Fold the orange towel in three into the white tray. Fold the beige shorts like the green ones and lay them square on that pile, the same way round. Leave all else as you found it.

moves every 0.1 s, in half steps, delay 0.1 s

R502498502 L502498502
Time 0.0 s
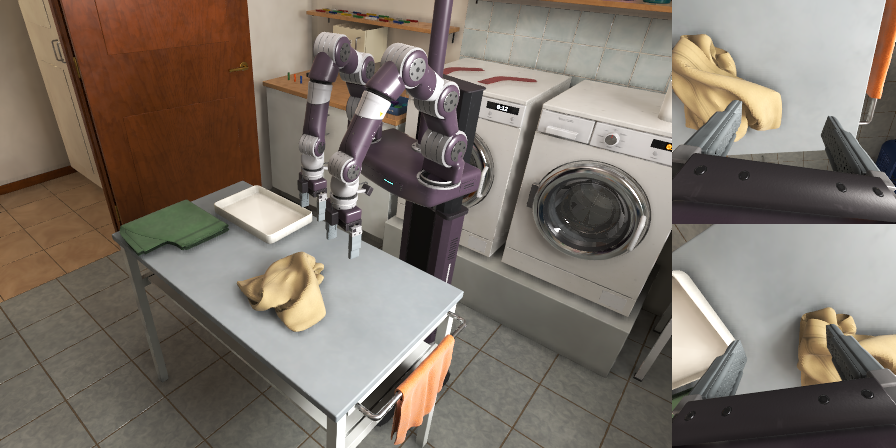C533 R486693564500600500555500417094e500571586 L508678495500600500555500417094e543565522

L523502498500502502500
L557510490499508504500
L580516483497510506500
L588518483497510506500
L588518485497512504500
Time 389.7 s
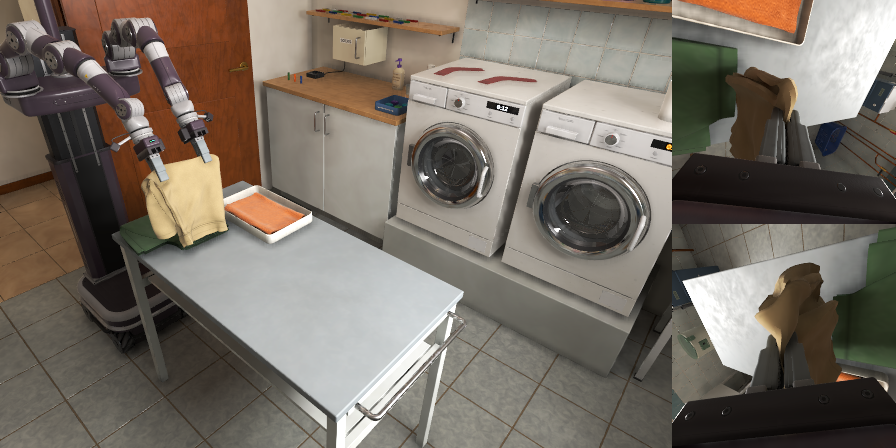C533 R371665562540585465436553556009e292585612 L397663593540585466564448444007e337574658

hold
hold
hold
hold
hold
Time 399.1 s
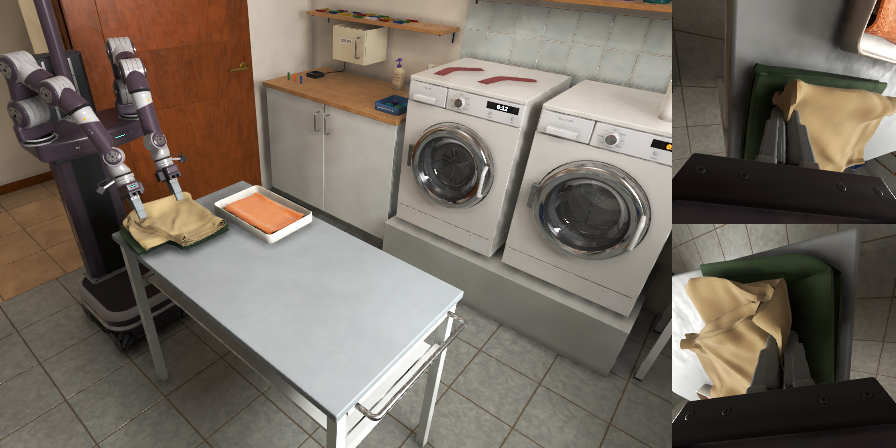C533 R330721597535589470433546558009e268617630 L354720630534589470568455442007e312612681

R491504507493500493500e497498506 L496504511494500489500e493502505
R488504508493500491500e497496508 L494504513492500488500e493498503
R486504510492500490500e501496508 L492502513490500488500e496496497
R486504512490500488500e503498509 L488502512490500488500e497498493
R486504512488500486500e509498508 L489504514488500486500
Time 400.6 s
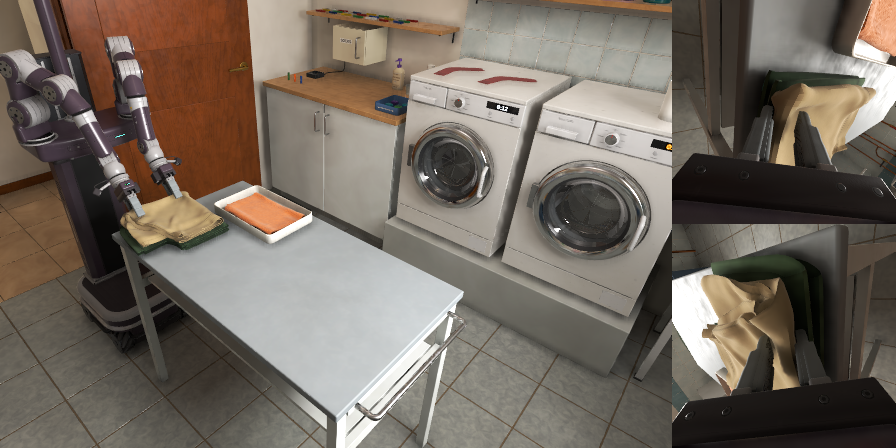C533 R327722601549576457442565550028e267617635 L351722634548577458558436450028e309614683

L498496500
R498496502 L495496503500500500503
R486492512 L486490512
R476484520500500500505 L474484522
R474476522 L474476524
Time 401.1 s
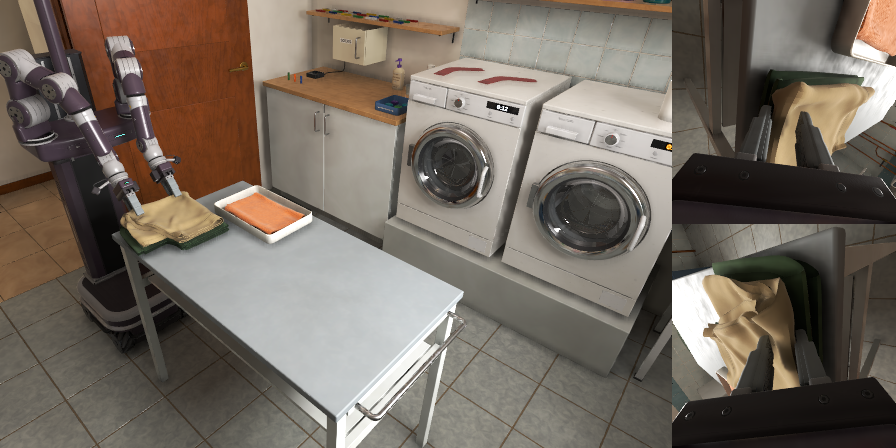C533 R325721602549576458442565550028e267616635 L349720636548577458558436450031e309612682

R479472517500500500508 L479472517500500500505
R486468512 L488468508
R493464505502500500519 L495466505502500500511
R498458498507500507500 L502460500507498507500
R501450492513500517511 L509452495514498515512
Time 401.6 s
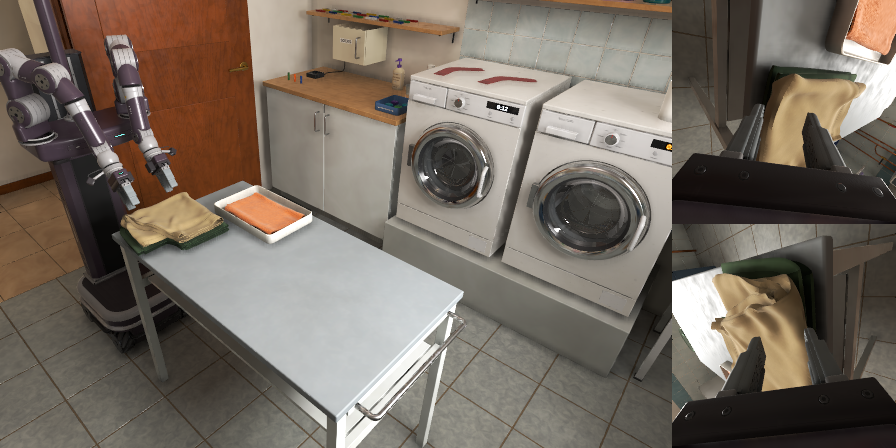C533 R321713605549577459442564550047e262608637 L345713639548578459559437449047e305605686

R507444485517500521500 L518446491517500519500
R512444478517500521511 L523446486517500521510
R515454474515500519500 L525456482515500519500
R513468474514500515500 L525468482513500517500
R512474476512500512500 L523476484512500514500
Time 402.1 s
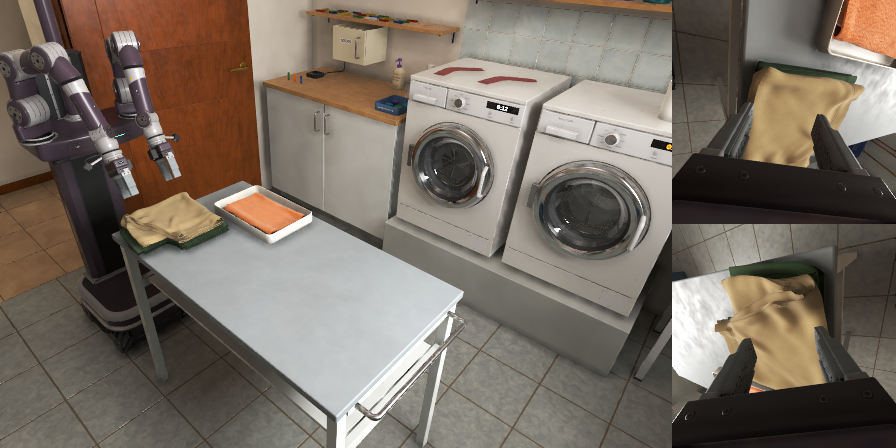C533 R323700601535589470433546558069e269590631 L350700636535589470568454442069e311589682

R507482485507500509500 L514484488
L505494497504500503500e507496493
R498498502500500500500 L500496502e495504505
Le492508509
R498498500
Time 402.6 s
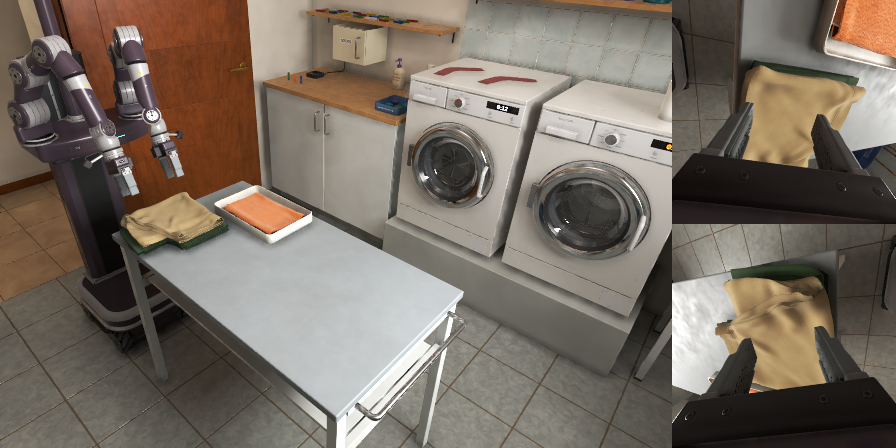C533 R324698598530592474430540560069e276584626 L353698634530592475570461440069e316584676

hold
hold
hold
hold
hold
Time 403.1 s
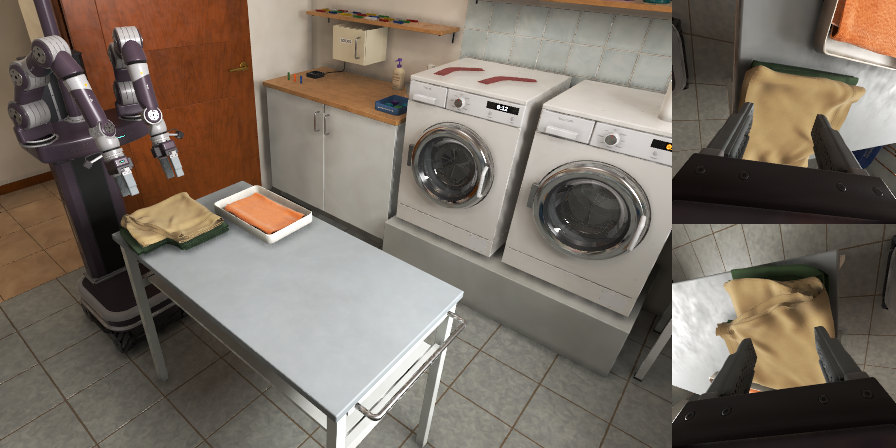C533 R325698598530592474430540560069e276584626 L353698634530592475570461440069e316584677

hold
hold
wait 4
R500498500
hold
R503494494502500502510e501500496 L505494497502500502511e505500497
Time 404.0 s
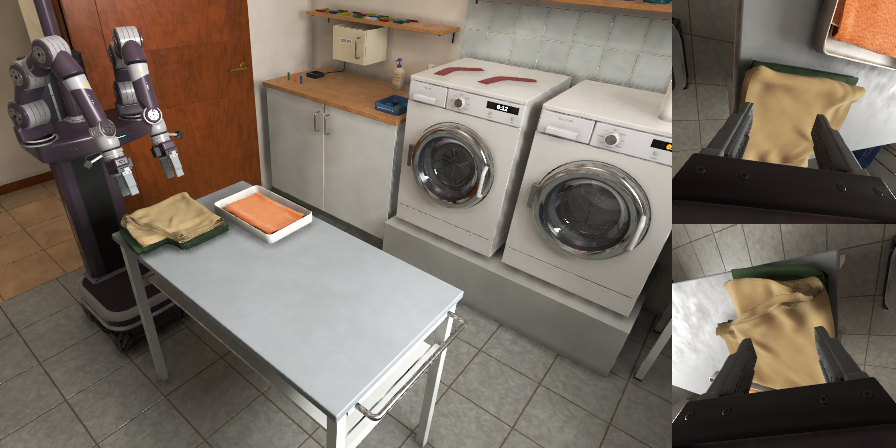C533 R325698598530592474430540560069e276584626 L353698634530592475570461440069e316584677

R510484475505500507500 L521484485507500507500
R519476461510500514519e518490469 L537478474510500512513e540486470
R528480444515500519500e512498478 L553480463515500519500e523534498
R540474436521500520500e512528455 L562476448516500523500
R532478455520498516500e510530463 L536478456510502524500
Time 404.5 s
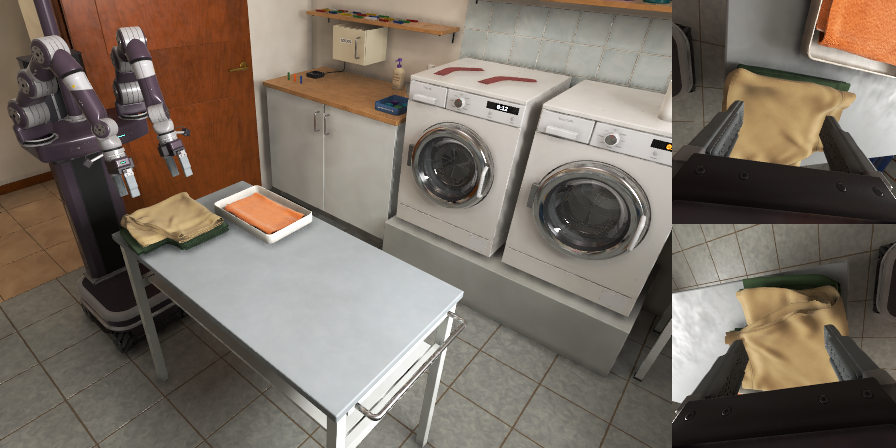C533 R328694588520596480428529563090e278583621 L363694628524596483573471438090e321584674

R515488482e507516483 L514486478504502511500
Re503504496
R495498503e500502498
Re500502498
Re502502498
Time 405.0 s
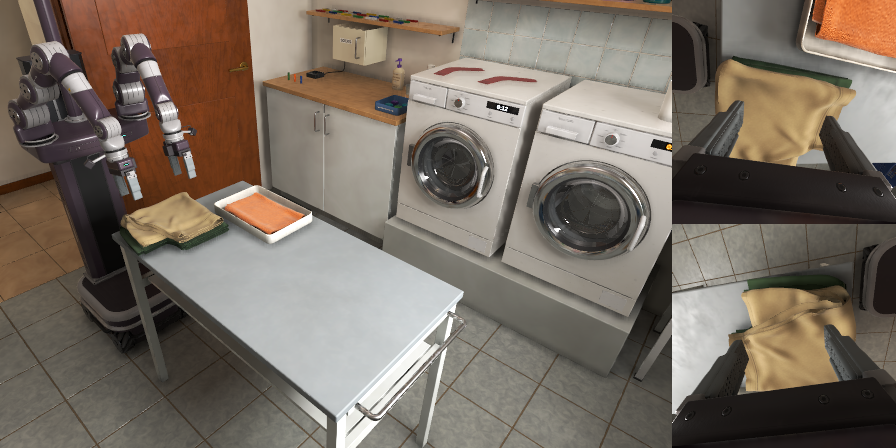C533 R331692584516598486426521564090e279587616 L366692624516598487575479437090e324590673

Re503504496 L502500498
R500500498e503504496
Re503504496
Re502504498 L498498502
hold
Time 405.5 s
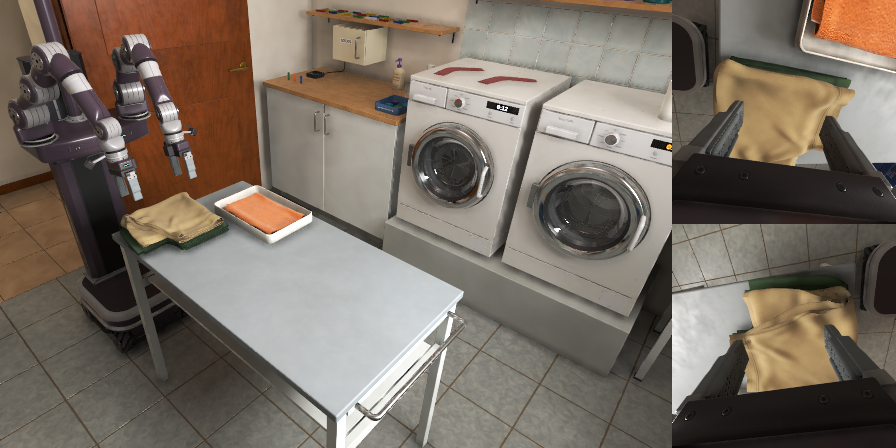C533 R332692583516598486426521564090e279587616 L366692624516598487575479437090e324590673

Re502502498
hold
hold
R474492499498500498500 L501492529497500495500
R449484499495500493500 L505484556493500493500
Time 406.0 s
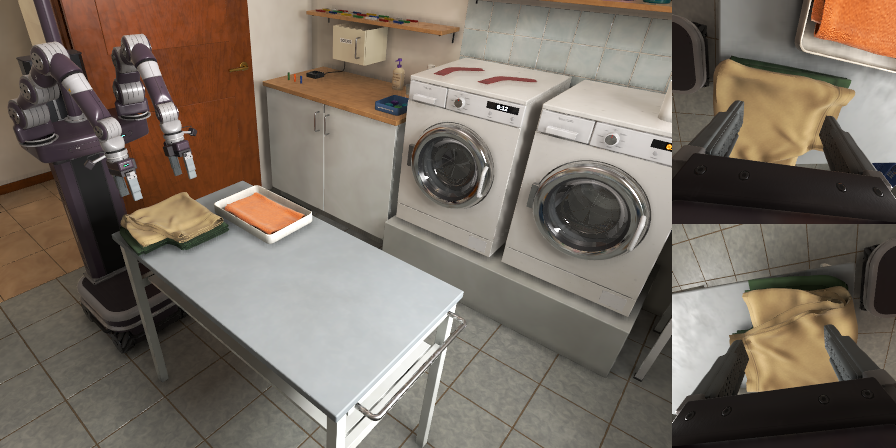C533 R331692583516598486426521564090e279587616 L366692624516598486574479437090e324590673

R437480501493500491500 L504480570492500490500
R437480501493500493500 L504480570492500490500
R437482499493500493500 L504482568492500490500
R440482498493500493503 L507484566493500491503
R440482498493500493500 L507482566493500491500
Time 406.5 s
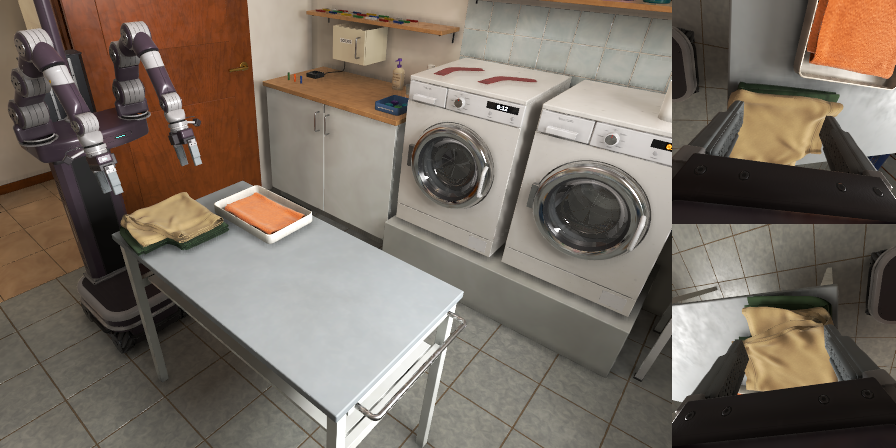C533 R316688583524595480428531562090e269578618 L368687641524595478572467439091e321581685

R439482500493500493500 L507482566493500491500
R439482500493500493500 L504482568494500489500
R437480499493500493500 L504482568494500489500
R438480497493500493500 L506480568492500490500
R443482498495500495500 L505484564491500492500
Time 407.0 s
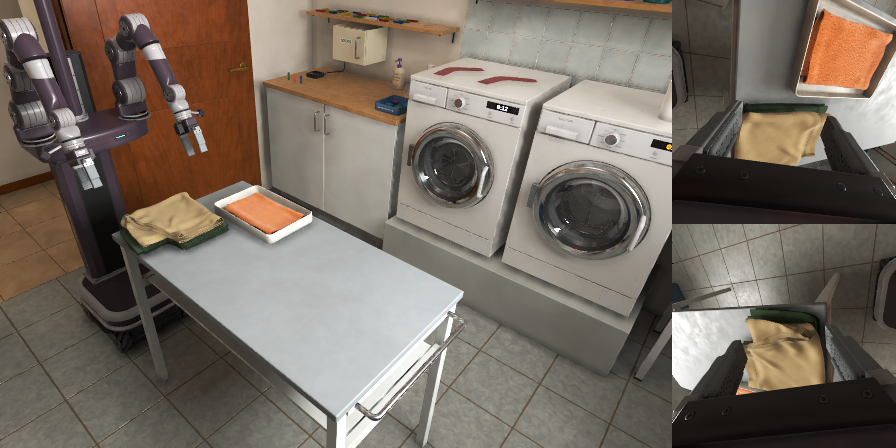C533 R300683583531592474430540560093e257571620 L370683658533590472569457441093e316577698

R462488499496500497500 L503490543e472512534
L501498516500500498500e497498508
Le505496497
hold
L500498502
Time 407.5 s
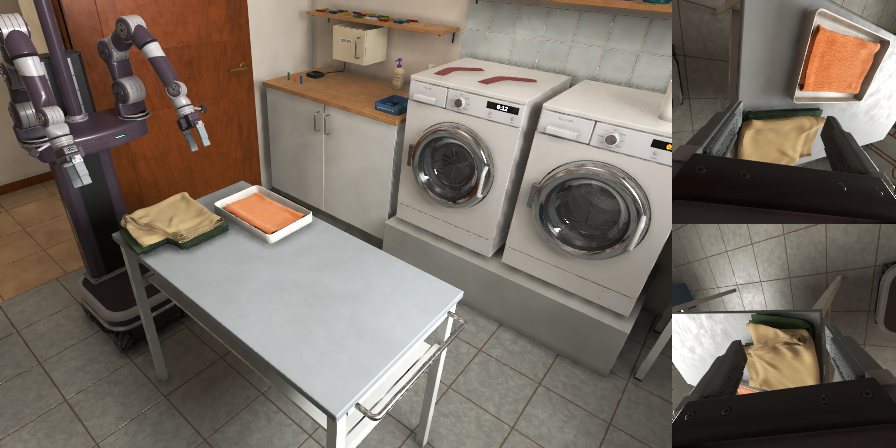C533 R294682583532590472431543559093e252568622 L372681665535588469567453443093e310579706

hold
hold
R498498502 L496498501
R495496503 L495496503
hold
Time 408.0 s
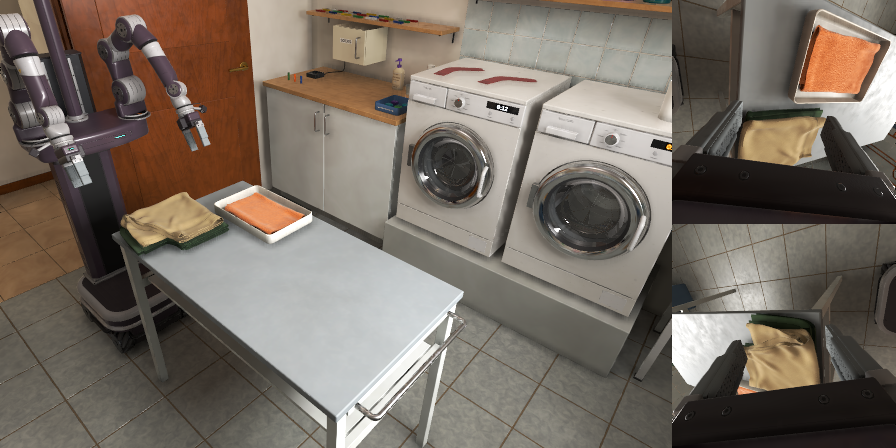C533 R294681583532590472431543559093e252568622 L371681665535588470567453443093e310579706

L497496504
hold
hold
hold
hold
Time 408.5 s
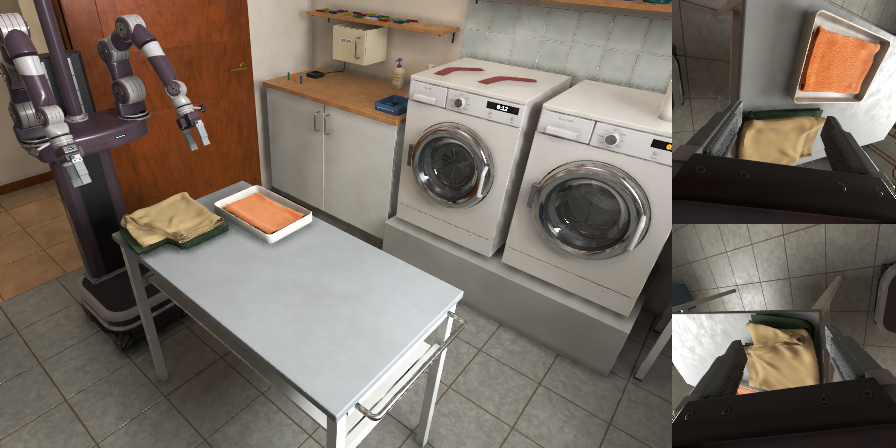C533 R293681583532590472431543559093e251568622 L371681666535588470567453443093e309579706

hold
hold
hold
hold
hold
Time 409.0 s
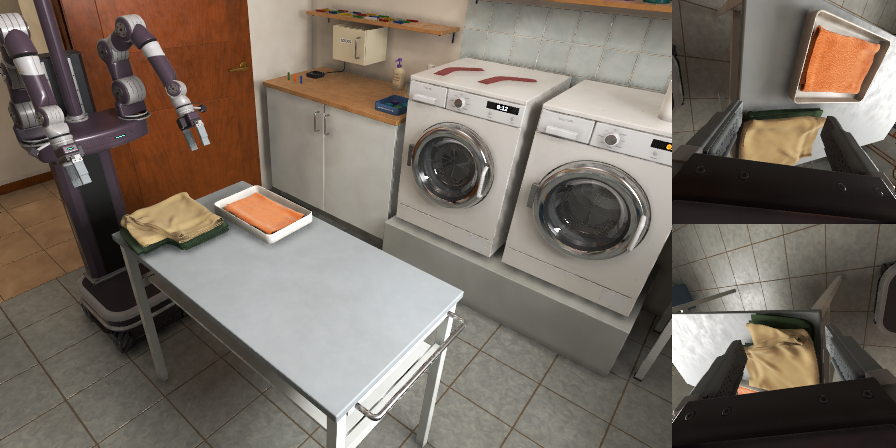C533 R293681583532590472431543559093e251568622 L371681666535588470567453443093e309579706

done
